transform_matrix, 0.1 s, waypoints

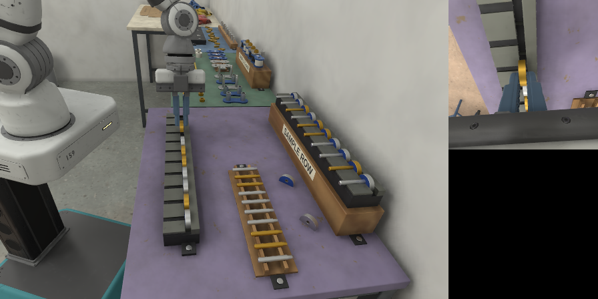R 423 68 70, 9 -22 -97, 92 39 -1, 9. Camera 653 -493 404, -17 81 -57, 97 25 7
matrix: -0.384 0.919 0.085 0.423 0.893 0.393 -0.219 0.068 -0.235 -0.008 -0.972 0.070; gripper: 0.009

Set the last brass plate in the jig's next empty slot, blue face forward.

matrix: -0.392 0.916 0.091 0.425 0.890 0.402 -0.216 0.067 -0.234 -0.003 -0.972 0.062; gripper: 0.000
